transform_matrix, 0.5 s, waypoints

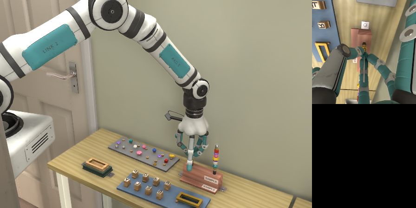R 485 -439 111, -1 0 -100, 40 -92 0, 12, tips 0 -14 146, 104 -34 137, 9 12 146, -8 11 147, -104 -33 137. Base. Camera -585 -613 832, 86 25 -44, 28 -96 0
matrix: 0.916 0.401 -0.007 0.485 0.401 -0.916 -0.002 -0.439 -0.007 -0.001 -1.000 0.111; gripper: 0.012; thumb: 0.000 -0.014 0.146; index: 0.104 -0.034 0.137; middle: 0.009 0.012 0.146; ring: -0.008 0.011 0.147; little: -0.104 -0.033 0.137
base: 0.000 0.000 0.000

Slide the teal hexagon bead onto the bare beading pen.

matrix: 0.916 0.401 -0.005 0.485 0.401 -0.916 -0.004 -0.440 -0.006 0.001 -1.000 0.094; gripper: 0.000; thumb: 0.000 -0.009 0.144; index: 0.105 -0.034 0.137; middle: 0.007 0.009 0.144; ring: -0.005 0.007 0.144
